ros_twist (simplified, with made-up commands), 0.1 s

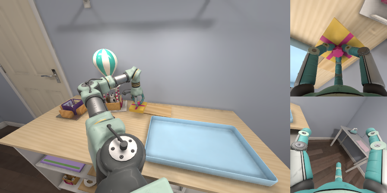R 344 -426 300, 94 31 -13, 31 -95 2, 142, tips 0 -82 147, 71 41 147, -71 41 147. L 213 696 104, 5 3 -100, -55 83 -1, 21, tips 0 17 146, 17 -10 146, -16 -10 146. Base. Head 70 29. Camera 53 87 514, 30 82 -48, 94 -34 0

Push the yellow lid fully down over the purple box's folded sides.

right_twist: {linear: {x: 0.000, y: 0.000, z: 0.000}, angular: {x: 0.00, y: 0.00, z: 0.00}}
right_gripper: {position: 0.142}
right_thumb: {thumb_x: 0.000, thumb_y: 0.000, thumb_z: 0.000}
right_index: {index_x: 0.000, index_y: 0.000, index_z: 0.000}
right_middle: {middle_x: 0.000, middle_y: 0.000, middle_z: 0.000}
left_twist: {linear: {x: -0.199, y: -0.102, z: 0.028}, angular: {x: -0.03, y: 0.00, z: -0.12}}
left_gripper: {position: 0.006}
left_thumb: {thumb_x: 0.000, thumb_y: 0.000, thumb_z: 0.000}
left_index: {index_x: 0.000, index_y: 0.000, index_z: 0.000}
left_middle: {middle_x: 0.000, middle_y: 0.000, middle_z: 0.000}
cmd_vel: {linear: {x: 0.000, y: 0.000}, angular: {z: 0.00}}
head: {pan: 0.00, tilt: 0.00}
